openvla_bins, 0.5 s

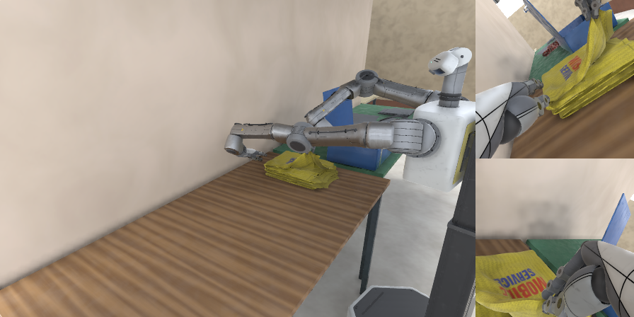R 366 -42 1616, -11 77 62, 13 -61 78, 0, tips 17 41 135, 25 55 136, 6 57 136, -12 51 131. L 85 54 1626, 16 84 53, -57 51 -64, 39, tips 31 -105 101, 29 -155 104, 4 -166 110, -19 -157 106. Base. Camera 741, -2 -93 -36

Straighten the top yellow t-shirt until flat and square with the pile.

128 153 116 129 146 132 0 128 128 128 128 128 128 128 128 128 128 128 128 128 128 128 128 128 128 96 128 128 128 128 128 128 128 128 128 128 128 128 128 128 128
